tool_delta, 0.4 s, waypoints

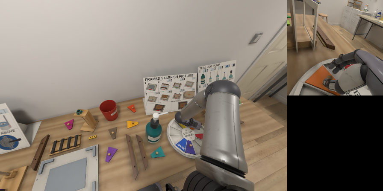R 359 643 361, 33 82 47, 83 -2 -55, 21, tips 13 23 104, 20 56 105, 5 56 105, -8 34 55. Base. Camera 699, 0 71 70, 100 0 0

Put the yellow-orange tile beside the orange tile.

R582462402492495510501t500500500i500500500m500500500r500499499
